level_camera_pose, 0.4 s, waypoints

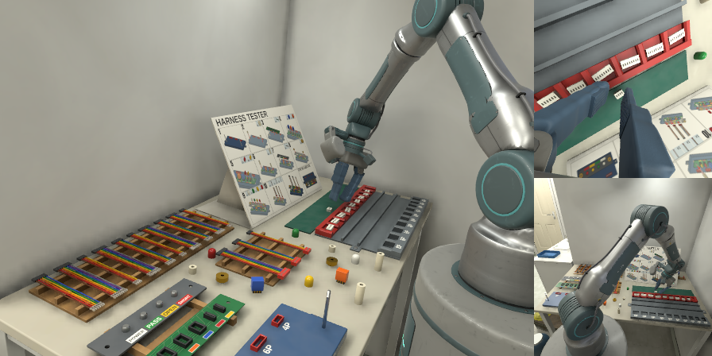R 232 414 1135, -23 95 -20, -90 -29 -34, 23. Base. Camera 466, 3 31 95, 100 -8 0
R558604534477595480410471466023 B500500500

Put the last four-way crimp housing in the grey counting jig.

R555605533486595471455467417023
